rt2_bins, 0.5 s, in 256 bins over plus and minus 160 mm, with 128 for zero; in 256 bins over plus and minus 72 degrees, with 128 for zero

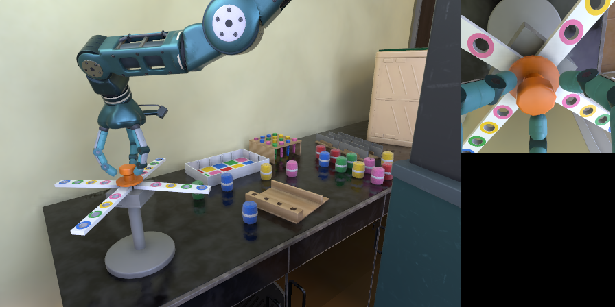R 361 426 239, -12 3 -99, -94 31 13, 46, tips 0 -31 153, 27 16 153, -27 16 152. Base. Camera -312 374 475, 91 -26 -32, -29 -96 -4

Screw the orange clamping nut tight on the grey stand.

0 128 128 129 131 136 193 176 128 128 128 128 128 128 128 128 128 128 128 128
